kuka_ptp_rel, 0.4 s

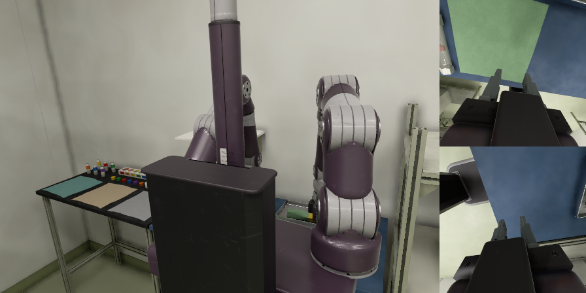R joints -18 11 49 100 0 19 -72, 358 -98 929, 1 1 -100, 100 -1 1, 31. L joints -2 46 -7 127 -1 14 4, 399 170 925, 0 1 -100, 1 -100 -1, 47. Torso joints 767. Base. Camera -503 -261 1480, 82 51 -27, 51 -86 -6

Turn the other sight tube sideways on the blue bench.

R: PTP_REL {A1 0.76, A2 -0.17, A3 0.16, A4 0.23, A5 0.68, A6 -0.30, A7 -1.39}
L: PTP_REL {A1 -0.73, A2 -0.10, A3 -0.05, A4 0.01, A5 -0.91, A6 0.14, A7 1.61}
SET_base({forward 0.0, left 95.0, turn_left -0.10})
